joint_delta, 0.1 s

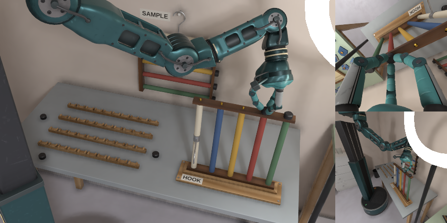R joints 19 49 61 -42 -108 -101, 561 -243 1072, 0 1 -100, 38 92 1, 15, tips 0 -16 152, 13 8 152, -14 8 152. Torso joints 806. Base. Camera -183 -744 1759, 46 61 -64, 80 -59 2

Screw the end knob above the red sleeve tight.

R499503497499498501486t500502499i497498499m504498498 B500500500
